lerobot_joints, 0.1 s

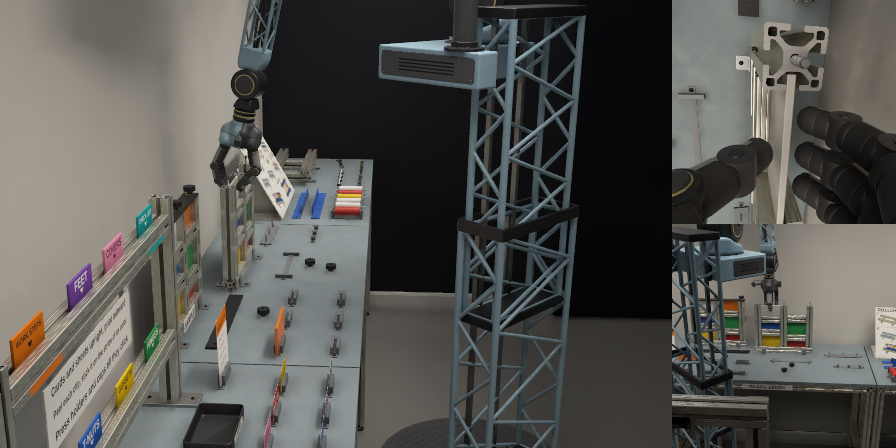R joints -32 60 2 108 -1 2 -11, 598 359 1068, 14 12 -98, 70 68 19, 17, tips 0 -21 176, 30 19 178, 0 19 179, -30 19 179. Torso joints 926. Base. Camera -1246 1717 1621, 70 -66 -28, -69 -73 1
{"j1.pos": -31.9, "j2.pos": 59.7, "j3.pos": 1.6, "j4.pos": 107.7, "j5.pos": -0.6, "j6.pos": 1.8, "j7.pos": -10.9, "grip.pos": 11, "thumb_x.pos": 0.0, "thumb_y.pos": -21.0, "thumb_z.pos": 176.4, "index_x.pos": 30.3, "index_y.pos": 18.6, "index_z.pos": 178.1, "middle_x.pos": 0.0, "middle_y.pos": 18.8, "middle_z.pos": 178.6, "ring_x.pos": -30.3, "ring_y.pos": 18.9, "ring_z.pos": 178.6, "t1.pos": 926.0, "forward.pos": 0.0, "left.pos": 0.0, "turn_left.pos": 0.0}

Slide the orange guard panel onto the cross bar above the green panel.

{"j1.pos": -31.9, "j2.pos": 59.2, "j3.pos": 1.6, "j4.pos": 108.0, "j5.pos": -0.6, "j6.pos": 2.1, "j7.pos": -10.9, "grip.pos": 11, "thumb_x.pos": 0.0, "thumb_y.pos": -21.9, "thumb_z.pos": 176.3, "index_x.pos": 30.3, "index_y.pos": 18.9, "index_z.pos": 178.0, "middle_x.pos": 0.0, "middle_y.pos": 19.4, "middle_z.pos": 178.7, "ring_x.pos": -30.3, "ring_y.pos": 19.0, "ring_z.pos": 178.6, "t1.pos": 926.2, "forward.pos": 0.0, "left.pos": 0.0, "turn_left.pos": 0.0}
